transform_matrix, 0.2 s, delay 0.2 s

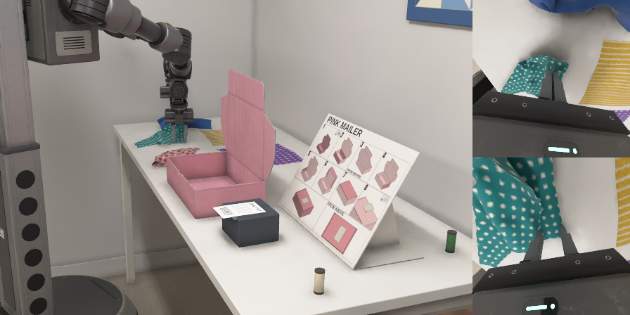R 553 -9 796, 6 8 -99, 82 -57 0, 33. L 607 102 864, -9 -11 -99, 79 -62 0, 2. Base. Camera -785 -1880 1412, 63 72 -29, 75 -66 1
right matrix: 0.564 0.823 0.061 0.553 0.819 -0.568 0.084 -0.009 0.104 0.003 -0.995 0.796; gripper: 0.033
left matrix: 0.611 0.787 -0.086 0.607 0.779 -0.617 -0.113 0.102 -0.142 0.002 -0.990 0.864; gripper: 0.002
base: 0.000 0.000 0.000

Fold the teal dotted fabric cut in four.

right matrix: 0.558 0.828 0.061 0.553 0.824 -0.561 0.085 -0.009 0.104 0.003 -0.995 0.792
left matrix: 0.610 0.788 -0.086 0.607 0.780 -0.616 -0.113 0.102 -0.142 0.002 -0.990 0.864; gripper: 0.000
